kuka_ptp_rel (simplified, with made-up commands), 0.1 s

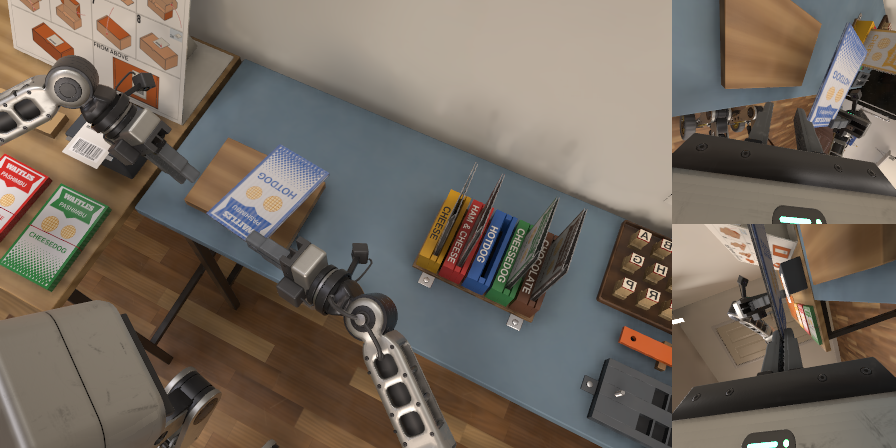R joints 70 36 -72 103 -44 34 -146, 421 69 140, -5 99 -14, -8 -14 -99, 4. L joints 85 73 -71 102 124 -75 41, 438 244 127, 15 -67 -72, 16 -71 69, 30. Torso joints 195. Base. Camera 254 -224 906, 32 26 -91, 63 -77 0

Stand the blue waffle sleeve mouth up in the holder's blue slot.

R: PTP_REL {A1 1.51, A2 2.41, A3 0.55, A4 1.72, A5 1.19, A6 -2.65, A7 3.18}
R: GRIP(0.0)
L: PTP_REL {A1 2.62, A2 -0.50, A3 0.60, A4 -0.81, A5 -0.86, A6 -4.66, A7 1.65}
L: GRIP(35.1)
